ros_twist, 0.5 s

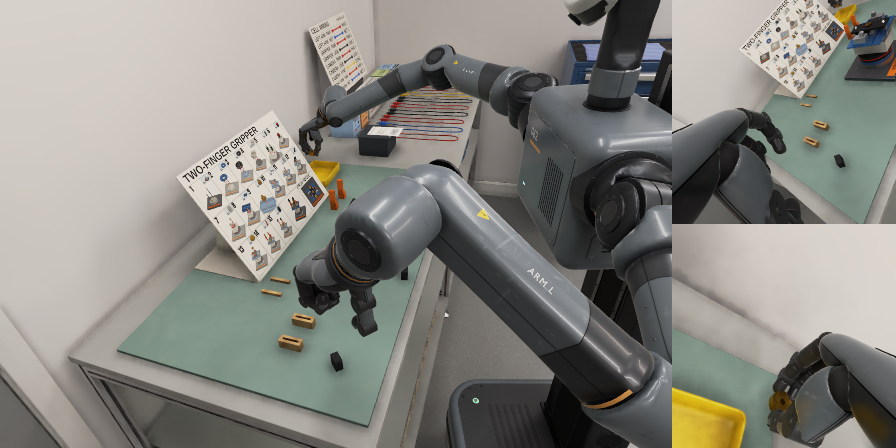R 658 -648 58, 4 -3 -100, 85 -52 5, 17, tips 16 30 123, 25 63 124, 6 62 124, -13 40 60. L 483 316 252, 0 0 -100, -70 71 0, 32, tips 17 -13 109, 27 -79 110, 6 -44 75, -13 -40 67. Base. Camera 425 713 660, 11 -83 -55, -99 -7 -9

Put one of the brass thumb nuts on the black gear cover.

right_twist: {linear: {x: 0.002, y: 0.000, z: 0.023}, angular: {x: 0.00, y: 0.00, z: 0.00}}
right_gripper: {position: 0.002}
right_thumb: {thumb_x: 0.000, thumb_y: 0.000, thumb_z: 0.000}
right_index: {index_x: 0.000, index_y: 0.000, index_z: 0.000}
right_middle: {middle_x: 0.000, middle_y: 0.000, middle_z: 0.000}
right_ring: {ring_x: 0.000, ring_y: 0.001, ring_z: -0.002}
left_twist: {linear: {x: 0.001, y: 0.000, z: 0.002}, angular: {x: 0.00, y: 0.00, z: 0.00}}
left_gripper: {position: 0.032}
left_thumb: {thumb_x: 0.000, thumb_y: 0.000, thumb_z: 0.000}
left_index: {index_x: 0.000, index_y: 0.000, index_z: 0.000}
left_middle: {middle_x: 0.000, middle_y: 0.000, middle_z: 0.000}
left_ring: {ring_x: 0.000, ring_y: 0.000, ring_z: 0.000}
cmd_vel: {linear: {x: 0.000, y: 0.000}, angular: {z: 0.000}}
